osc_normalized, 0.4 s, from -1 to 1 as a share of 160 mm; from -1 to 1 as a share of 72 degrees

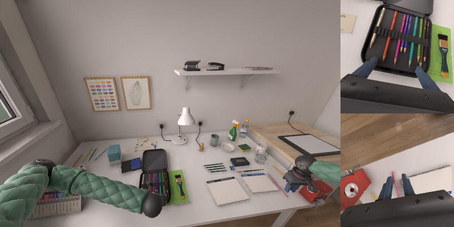R 691 -628 76, -1 0 -100, -15 99 0, 26. L 544 156 51, 54 15 -83, 26 -97 0, 104. Base. Camera 150 9 791, 89 13 -43, 14 -99 0

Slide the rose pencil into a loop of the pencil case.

[0.003, -0.098, -0.034, 0.000, 0.000, 0.000, 0.53, 0.000, 0.000, 0.000, 0.000, 0.000, 0.000, -0.88, 0.000, 0.000, 0.000]
